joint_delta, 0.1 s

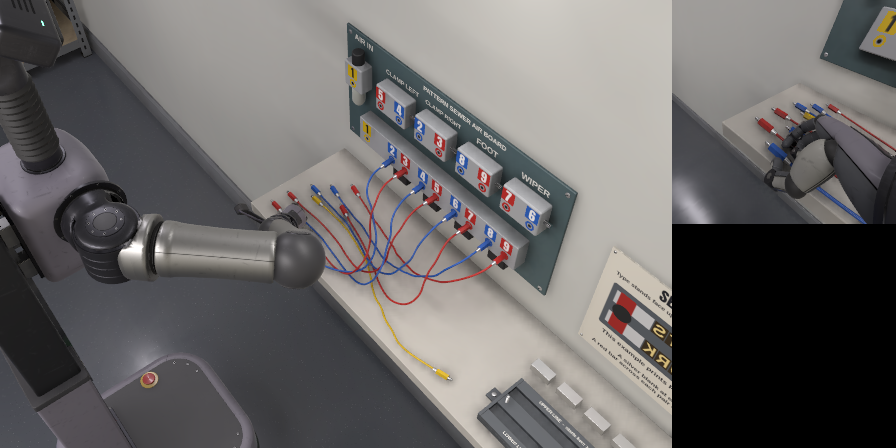R joints 88 45 46 112 -8 22 -38, 433 -21 -1, -10 53 -84, 98 19 0, 9, tips 15 24 91, 14 55 92, 5 37 62, -8 33 55. Torso joints 775. Base. Camera -62 -953 1269, 36 52 -77, 80 -60 -4

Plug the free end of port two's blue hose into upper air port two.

R497500501497498499501499t500502500i500498500m500500500r500500500 B500500500
